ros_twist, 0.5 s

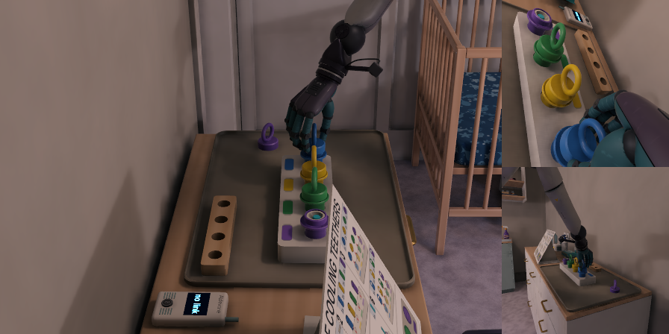R 555 -69 101, 3 -1 -100, 72 70 2, 42, tips 15 18 124, 21 76 126, 4 75 125, -12 68 122, -28 70 110. Base. Camera 665 1368 839, 2 -87 -48, -100 0 -4

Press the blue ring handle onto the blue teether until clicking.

twist: {linear: {x: 0.001, y: 0.001, z: -0.009}, angular: {x: 0.00, y: 0.00, z: 0.00}}
gripper: {position: 0.027}
thumb: {thumb_x: 0.000, thumb_y: 0.000, thumb_z: 0.000}
index: {index_x: 0.000, index_y: 0.000, index_z: 0.000}
middle: {middle_x: 0.000, middle_y: 0.000, middle_z: 0.000}
ring: {ring_x: 0.000, ring_y: 0.000, ring_z: 0.000}
little: {little_x: 0.000, little_y: 0.000, little_z: 0.000}
cmd_vel: {linear: {x: 0.000, y: 0.000}, angular: {z: 0.000}}
